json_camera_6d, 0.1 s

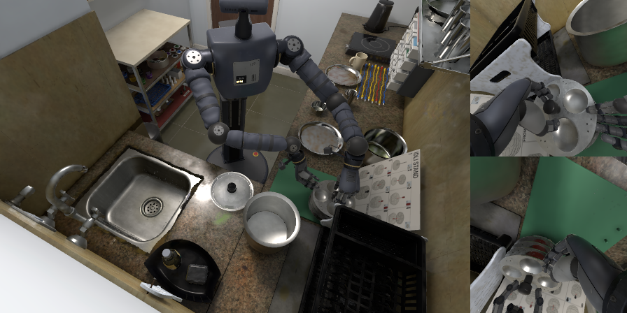R 356 134 1034, 74 64 -20, -17 47 87, 0, tips 15 41 123, 20 52 124, 4 53 124, -13 53 121, -28 52 109. L 424 156 978, -1 59 81, 17 -80 58, 44, tips 15 -17 124, 24 -76 125, 6 -76 125, -10 -41 66, -21 -39 60. Base. Camera 1028, 1 -59 -81
{"right": {"position": [0.356, 0.134, 1.034], "rotation": [-0.645, 0.611, -0.458, -0.173, 0.467, 0.867], "gripper": 0.000, "thumb": [0.015, 0.041, 0.123], "index": [0.020, 0.052, 0.124], "middle": [0.004, 0.053, 0.124], "ring": [-0.013, 0.053, 0.121], "little": [-0.028, 0.052, 0.109]}, "left": {"position": [0.424, 0.156, 0.978], "rotation": [-0.985, -0.144, 0.094, 0.172, -0.796, 0.580], "gripper": 0.044, "thumb": [0.015, -0.017, 0.124], "index": [0.024, -0.076, 0.125], "middle": [0.006, -0.076, 0.125], "ring": [-0.010, -0.041, 0.066], "little": [-0.021, -0.039, 0.060]}, "base": [0.000, 0.000, 0.000]}

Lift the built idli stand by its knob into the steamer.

{"right": {"position": [0.356, 0.134, 1.034], "rotation": [-0.645, 0.614, -0.454, -0.171, 0.464, 0.869], "gripper": 0.000, "thumb": [0.020, 0.076, 0.104], "index": [0.019, 0.029, 0.112], "middle": [0.005, 0.039, 0.116], "ring": [-0.012, 0.046, 0.118], "little": [-0.028, 0.052, 0.109]}, "left": {"position": [0.424, 0.155, 0.977], "rotation": [-0.985, -0.145, 0.095, 0.173, -0.796, 0.580], "gripper": 0.044, "thumb": [0.016, -0.017, 0.124], "index": [0.024, -0.076, 0.125], "middle": [0.006, -0.076, 0.125], "ring": [-0.010, -0.041, 0.065], "little": [-0.021, -0.039, 0.059]}, "base": [0.000, 0.000, 0.000]}
